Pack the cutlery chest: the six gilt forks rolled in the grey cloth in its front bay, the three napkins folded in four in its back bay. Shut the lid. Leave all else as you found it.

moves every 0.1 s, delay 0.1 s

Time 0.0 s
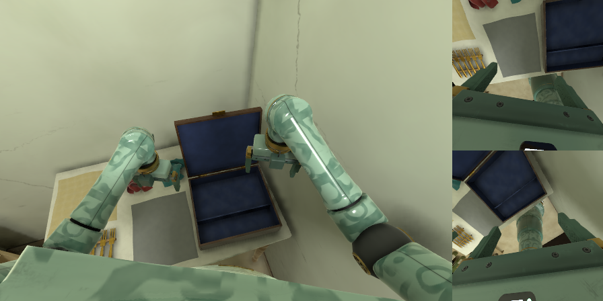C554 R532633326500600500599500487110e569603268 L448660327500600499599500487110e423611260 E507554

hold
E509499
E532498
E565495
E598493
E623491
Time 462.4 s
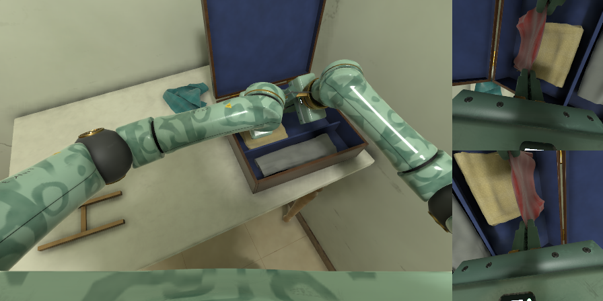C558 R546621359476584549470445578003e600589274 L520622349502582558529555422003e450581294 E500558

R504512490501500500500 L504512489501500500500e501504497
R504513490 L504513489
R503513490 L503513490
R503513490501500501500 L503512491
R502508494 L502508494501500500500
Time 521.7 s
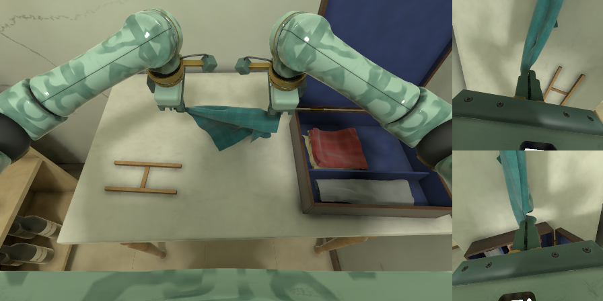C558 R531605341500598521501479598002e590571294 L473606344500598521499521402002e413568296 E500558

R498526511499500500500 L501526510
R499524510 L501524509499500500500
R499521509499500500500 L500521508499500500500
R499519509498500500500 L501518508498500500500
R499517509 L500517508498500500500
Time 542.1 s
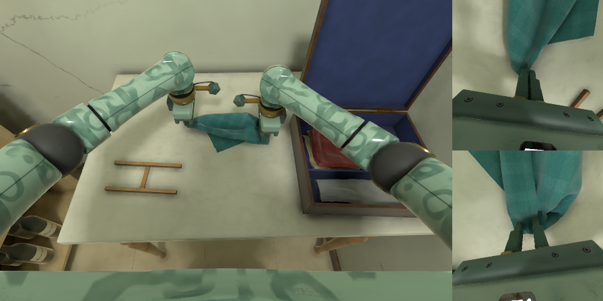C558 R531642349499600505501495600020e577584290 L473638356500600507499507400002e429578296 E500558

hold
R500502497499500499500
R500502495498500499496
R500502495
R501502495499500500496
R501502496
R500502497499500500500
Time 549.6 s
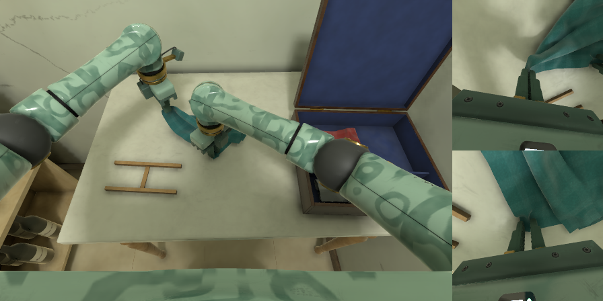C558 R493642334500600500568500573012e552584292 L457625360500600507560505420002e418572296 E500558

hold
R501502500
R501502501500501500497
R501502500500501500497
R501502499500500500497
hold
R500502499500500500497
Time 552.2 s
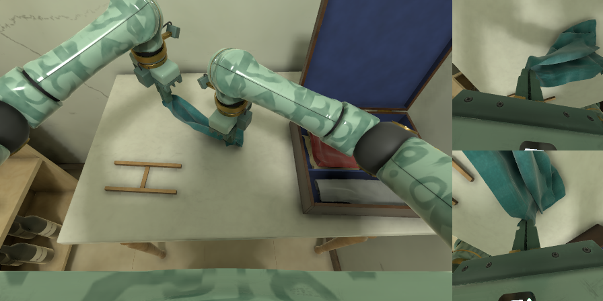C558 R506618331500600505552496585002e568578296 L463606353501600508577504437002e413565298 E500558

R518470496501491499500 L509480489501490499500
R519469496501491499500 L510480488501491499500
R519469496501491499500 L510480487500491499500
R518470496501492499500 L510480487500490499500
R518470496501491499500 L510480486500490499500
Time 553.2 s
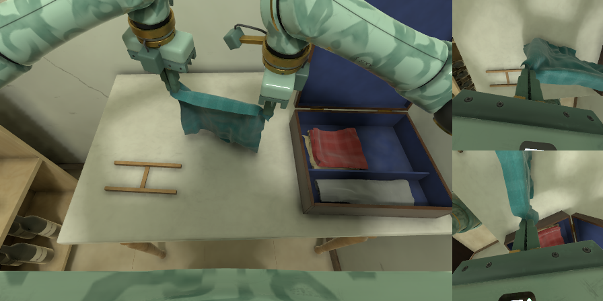C558 R525586326500599511522489597002e589557301 L474584339500599511595503469002e411548301 E500558

R515474493499493499500e517471498 L509479481500490499500
R515474492499493499500 L509479479500490499500
R514474491500493500500e516473495 L509478477499490499500
R513475492500493500500e515473494 L509478477499490499500
R514475491500493499500e515474493 L509477476500489499500
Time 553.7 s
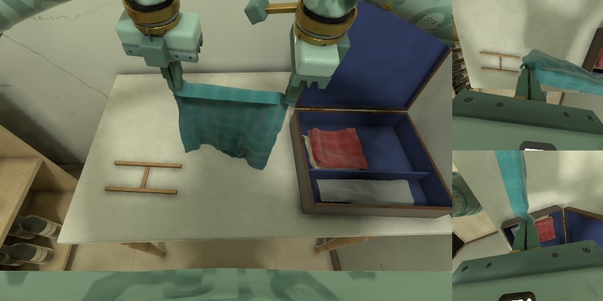C558 R533572322500599511508489599002e598542299 L479573328500599510599501488002e411535302 E500558

R513477491500494499500e514474492 L508479477500490499500
R508485494500496499500 L504487485500494499500
L501496494
hold
hold
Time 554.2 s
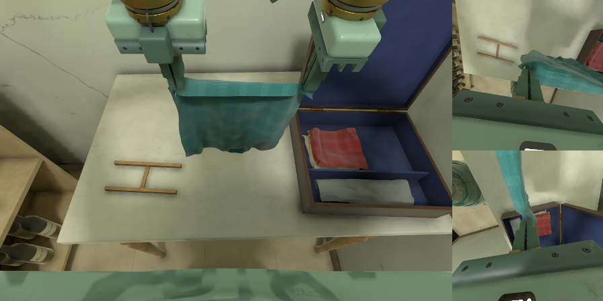C558 R537564320500599511501489599002e603532296 L481565320500599511600500499002e411525302 E500558

hold
hold
hold
hold
hold
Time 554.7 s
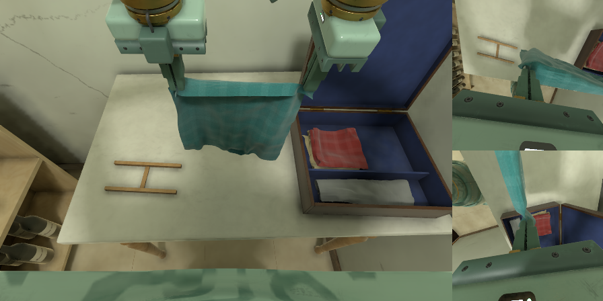C558 R537564320500599511501489599002e603532296 L481566320501599511600500499002e412525302 E500558

hold
hold
hold
hold
hold
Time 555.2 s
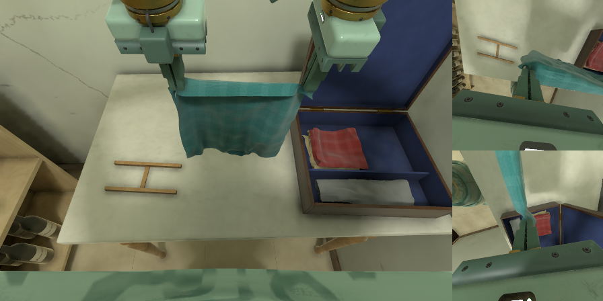C558 R537564320500599511501489599002e603532296 L481566320501599511600500499002e411525302 E500558

hold
hold
hold
hold
hold
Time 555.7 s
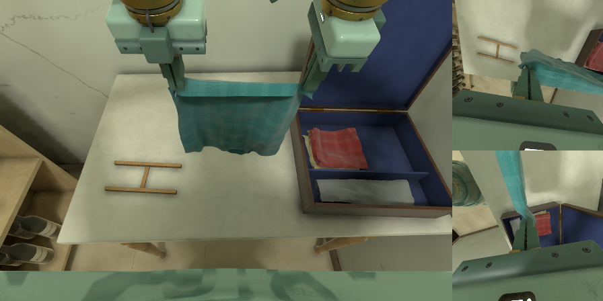C558 R537564320500599511501489599002e603532296 L481566320501599511600500499002e411525302 E500558

hold
hold
hold
hold
hold
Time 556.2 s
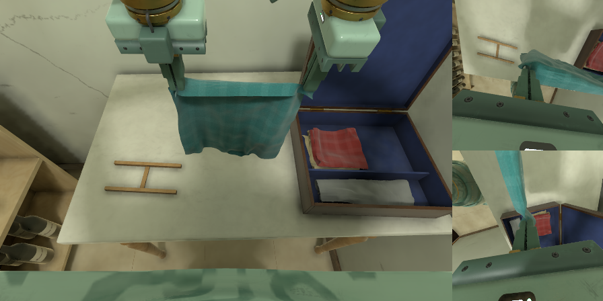C558 R537564320500599511501489599002e603532296 L481566320501599511600500499002e411525302 E500558

hold
hold
hold
hold
hold
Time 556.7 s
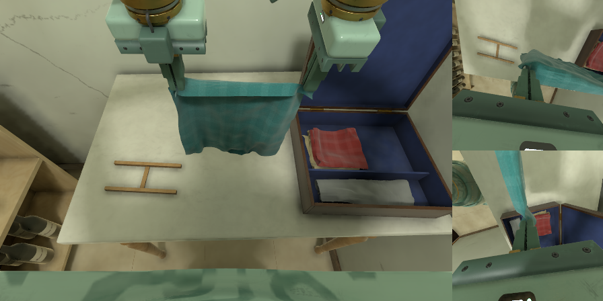C558 R537564320500599511501489599002e603532296 L481566320501599511600500499002e411525302 E500558

hold
hold
hold
hold
hold
R498503494499500500500 L501503494499500500500
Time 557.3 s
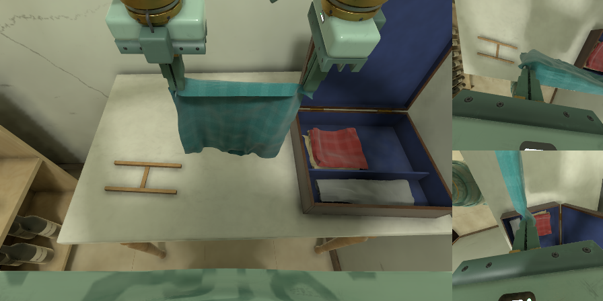C558 R537564320500599511501489599002e603532296 L481566320501599511600500499002e411525302 E500558

R497507488498500500500 L502506489
R497509486 L503508487498500500500e500506501
R497509487498500500500 L503509487e500507501
R497509488 L502510487498500500500e501507501
R498510488498500500500 L501510488
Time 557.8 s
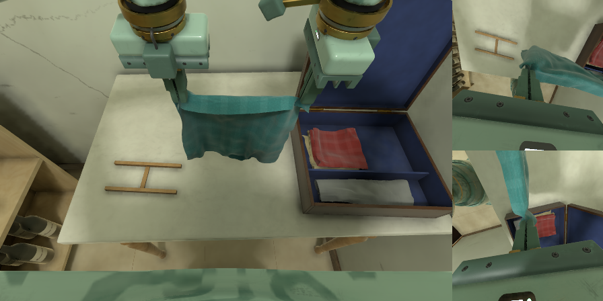C558 R535568315500600509501491600002e604534296 L482569315501600508600499499002e412527302 E500558

R499511488 L500510488499500500500
R500511488499500500500 L500511488499500500500
R500511488 L500512488
R500512488499500500500 L500512489499500500500
R500512491 L500512491
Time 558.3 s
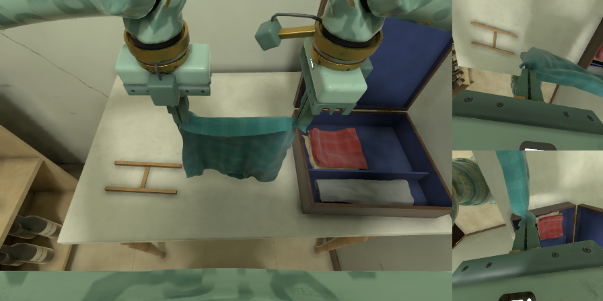C558 R535574309500600507501493600002e604537296 L483576309500600506600500499002e411531302 E500558

R500513494 L500513494499500500500
R500514501 L500514501
R500515508 L500515508501500500500
R500516514501500500500e498520500 L500516514e501519500
R500516517502500500500 L500515518502500500500e501520500
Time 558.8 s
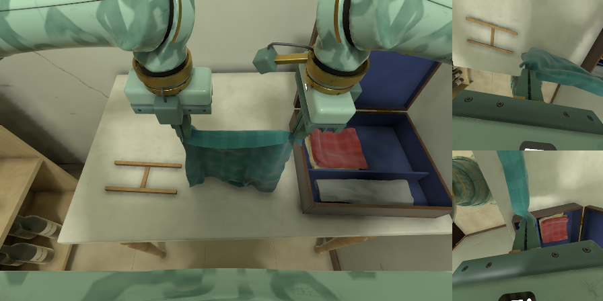C558 R535582308500600506501494600002e605543295 L483583308500600506600500499002e411536302 E500558

R500515519503500500500 L500514520503500500500
R500513521503500500500 L500513520503500500500
R500512522503500500500 L500512521503500500500
R500512523504500500500 L501512523504500500500
R500512523504500500500 L501512524504500500500
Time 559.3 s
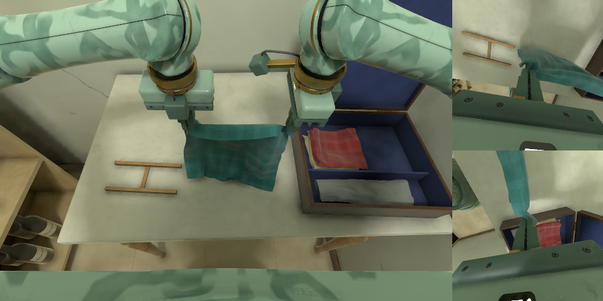C558 R535590319500600510501490600002e603552295 L483591319500600509600500499002e412545302 E500558

R500512523504500500500 L500512523504500500500
R500513522503500500500e493519498 L500513522503500499500e504518499
R500514522503500500500 L500514522503500499500e505519498
R500515522504500500500 L500515522504500500500e506517499
R500515521504500500500 L501514521504500500500
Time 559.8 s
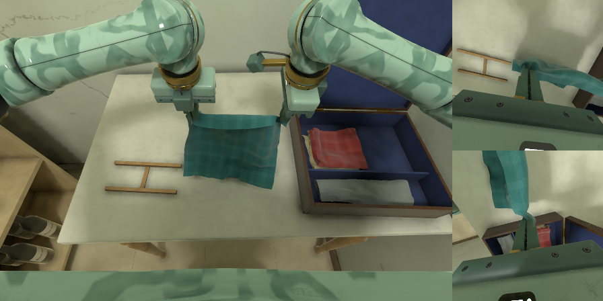C558 R535597331500599515501485599002e599561295 L483599332501599515600500499002e414553302 E500558

R500515520504499500500 L501515521503500500500
R500515521504499500500 L500515521504500500500
R499515521503500501500 L501516520504500500500
R500515520503500500500 L501515520503500500500
R500515520503500500500 L500514520503500499500
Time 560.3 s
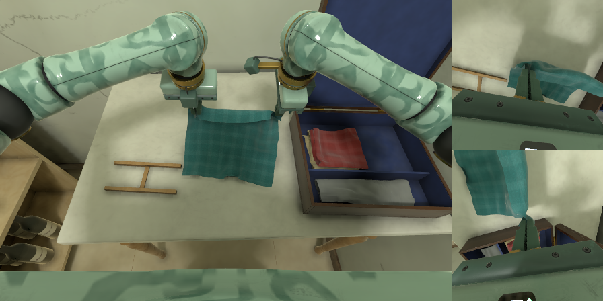C558 R535606343500598520501480598002e594569294 L483607343500598521600500499002e418560301 E500558

R500515520503500500500 L500515519
R500515519503500500500 L500515519503500500500
R500515519503500500500 L501515519
R500514519503500501500 L501515519502500500500
R499514519 L500514519502500500500
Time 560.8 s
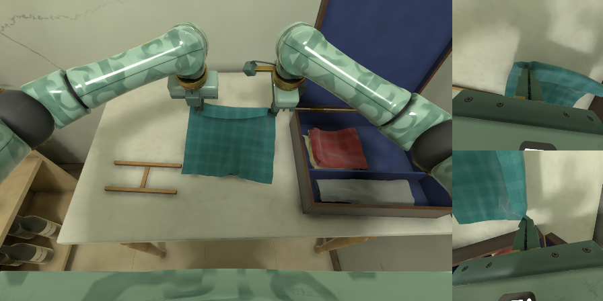C558 R536614354501597524501476597002e589574293 L483616354500597524600500499002e423565301 E500558

R499515518502500500500 L501514518503500500500
R499514517503500500500 L501514517
R500508510 L500508510
L500502503
hold
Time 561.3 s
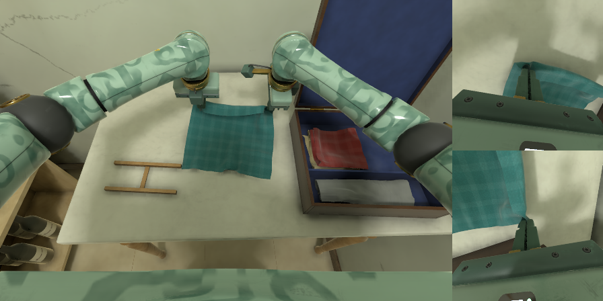C558 R535622363500596528501472596002e584576294 L483623363500596527600500499002e429568301 E500558

hold
hold
R497496488498501500500 L497496491498502500500
R495493476495503501500 L494493482496503500500
R495494471494504501500 L493494477494504501500
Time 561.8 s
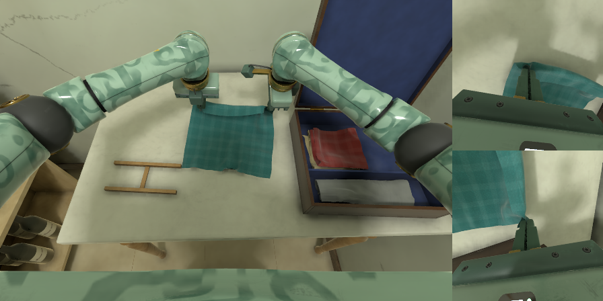C558 R535621361500596527502473596002e584576294 L483623362500597526600500498002e427568300 E500558

R495497470494504501500 L495497477494504501500
R496501471494503500500 L496501478494503501500
R496504471494502500500 L496504477494502501500
R496506471494502500500 L496507476495501501500
R497508472495502500500e504507492 L497509475495502500500
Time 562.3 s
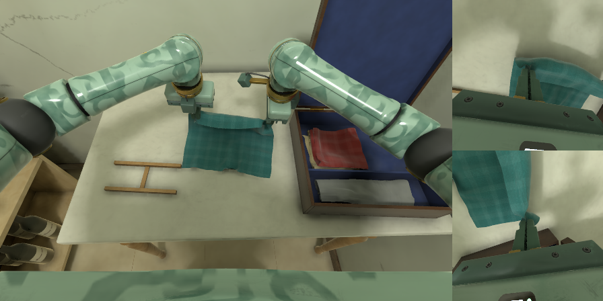C558 R532620346500599517508483598002e589577292 L480622350500599516600501492002e421568299 E500558

R497510473495502501500 L497510476495502500500
R497511474495502501500 L498510478495502500500
R497511476496502500500 L498511479496501500500
R498510478496501500500 L498510480496501500500
R497510480496500500500 L498510480496501500500
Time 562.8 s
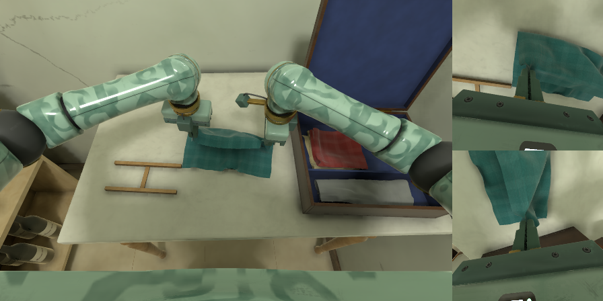C558 R531626332500600509512491599002e591581288 L479628338501600508599500489002e416571296 E500558

R497511481497500500500 L497511481497500500500
R498511483497501500500 L497512484497500500500
R498510485497501500500 L498511486497501500500
R498511487497500500500 L499511488497501500500
R499511489 L499510490
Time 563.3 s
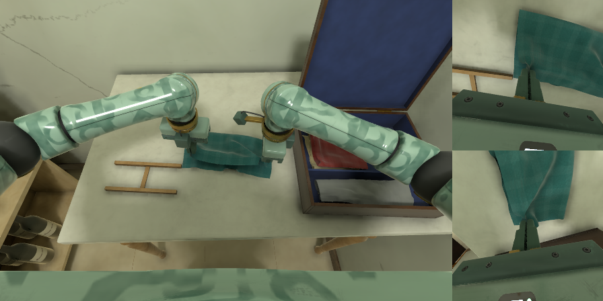C558 R530632322500600503513497599002e592584285 L477634329501600502599500487002e414574293 E500558

R499510492499500500500 L499509492499500500500
R500509494499500500500 L499509493
R500508496499500500500 L500508496
R500507498 L500507499
R500506499 L500506499
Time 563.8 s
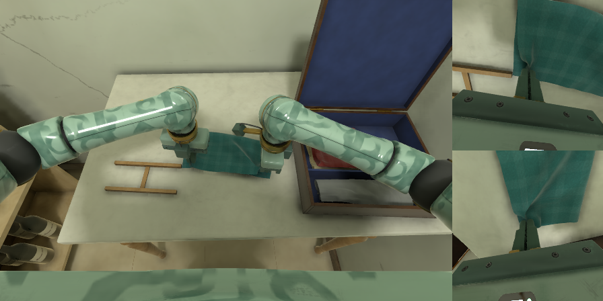C558 R529638318500600500512500599002e592586283 L477639325501600500599500487002e413577291 E500558

R500505499 L500505499
L500503499
hold
hold
hold
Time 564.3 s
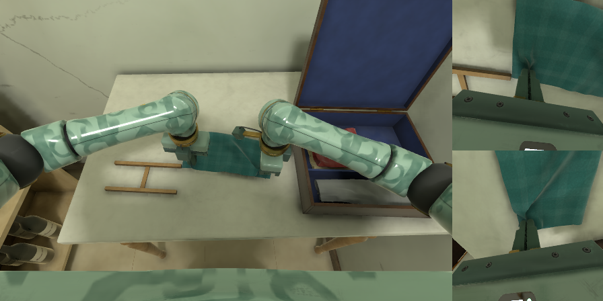C558 R529640318500600500512500599002e592587282 L477641325501600500599499487002e413578290 E500558

R500499501500500500516 L499499500500500500516
R500499502
L499498500
R500498501 L500498500
L500498500
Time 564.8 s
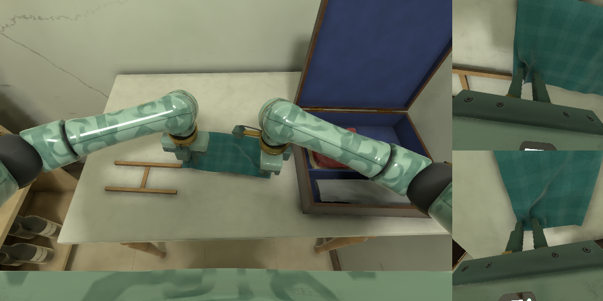C558 R529640319500600500512500599018e592587282 L477641325501600500599499487018e413578290 E500558

R500497500 L500497500
R500493500 L500492499
R500487500 L501487499
R500484499e502496504 L501485499e500496503
R500484500 L500484500
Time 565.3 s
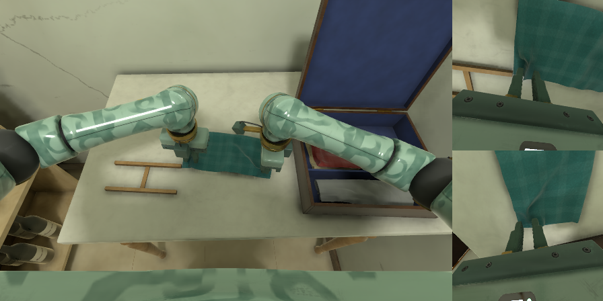C558 R529636319500600500512500599018e592586283 L477637325501600500599499487018e413576291 E500558

R501483503 L499482499
R502480505 L498480499
R503479506 L497480498
R504481506 L497482498
R502488504 L498488498
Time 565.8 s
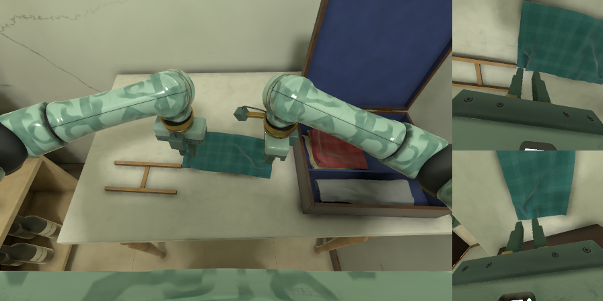C558 R530625321500600500512500599018e593580287 L476627324501600500599499487018e410572293 E500558

hold
hold
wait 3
L501499500
hold
hold
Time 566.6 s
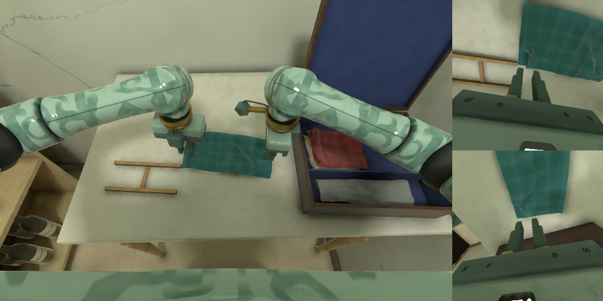C558 R530624322500600500512500599018e594578288 L476625324501600500599499487018e410570294 E500558

hold
R499500505500494500522 L502500499500500500522
R499500510500488500500 L503500498501499500500
R498500512500485500500 L504500498
R498500512500485500500 L504501498502500500500
R497501512500485500500 L505501498
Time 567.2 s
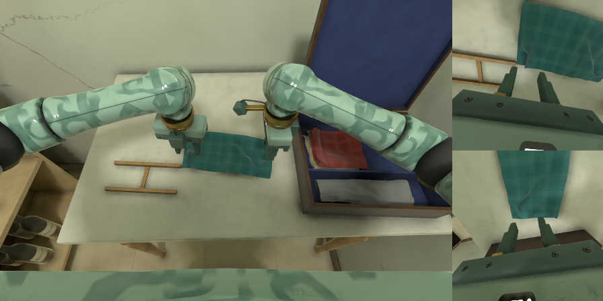C558 R530624325500600500498500600040e592579289 L477625323501600501599500488040e410570294 E500558

R496501511501485500500 L505501498502500500500
R495501511501485500500e490505501 L505501498
R495501511500485500500e489505501 L506501498501500500500
R495501510500485500500 L506501498502500500500
R495501510500485500500 L506501498
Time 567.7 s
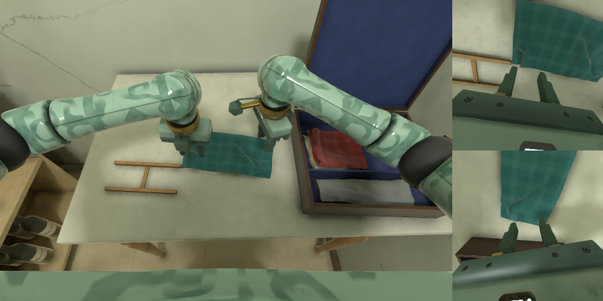C558 R528625332500600500470500595040e586580291 L480626323500600504599500488040e412571294 E500558

R494501510501486500500 L507501497501499500500
R494501510501486500516 L507502498502499500516
R494501510500485501500 L507502499
R493501511500485501500 L508501498502500500500
R491501511500485500500 L509501498503500500500
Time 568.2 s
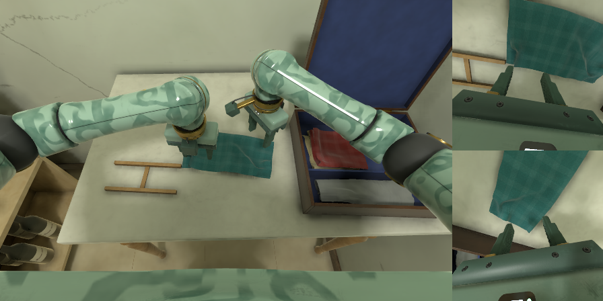C558 R525625337500600500444500583056e580580292 L483627322500600507599501489056e415572295 E500558

R490501511499485500500 L509501498503500500500
R489502511499485500500 L509502497503500500500
R488502510500485501500 L510502498503501500500
R488502510500486501500 L510502498503500499500
R487502509500486500500 L511502498503500499500
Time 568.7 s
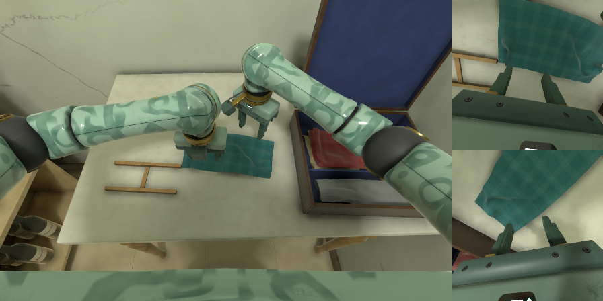C558 R519627343500600498423501564056e572579295 L488628321500599512599501488056e419573295 E500558

R487503508500485500500 L511503498503500500500
R487503506500485501500 L511503499503500500500
R487503505500485501500 L512504499502500500500
R487504503500485500500 L512505500503500500500
R487507501500485500500 L512507501503500499500
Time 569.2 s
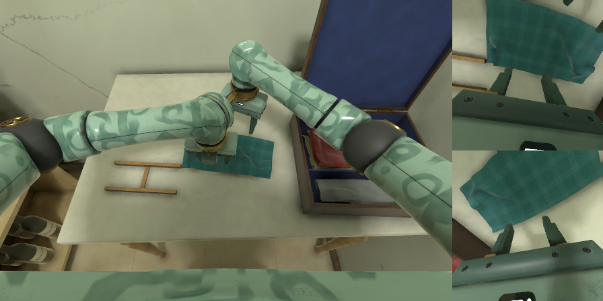C558 R512629348500600497409501540056e562577297 L494630320500598517599502489056e424575296 E500558

R487510499499485501500 L512509502
R487514498499485501500 L513512502502500498500
R488515497499486501500 L513513503503501498500
R492510498500492501500 L508509502
hold
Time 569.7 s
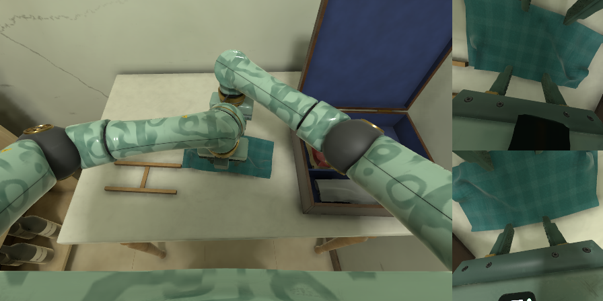C558 R505635347500600495401501513056e554577296 L501636322503598522599500489056e429579295 E500558

hold
R500499499500500500500
hold
hold
R500504500 L500504499
R500508500 L500508499
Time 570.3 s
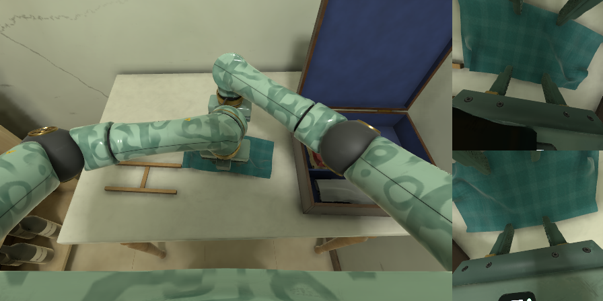C558 R505636347500600495401500511056e553577296 L502636322503597522599500488056e430580294 E500558

R500509500 L500509500
R500508500 L500508500
R500507500 L500507499
R500506499 L500506500
R500505499 L500505500
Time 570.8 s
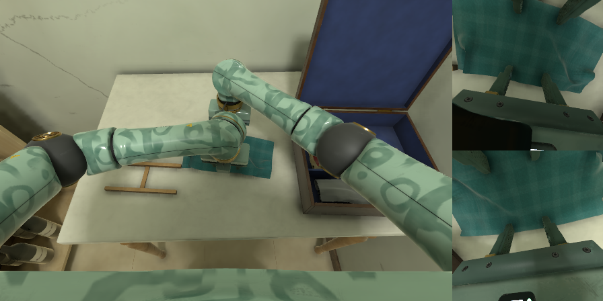C558 R505640348500600495401500512056e552578296 L502641322503597522599500488056e430582293 E500558

R500504499 L500504499
R500503500 L500503499
R500501500
hold
hold
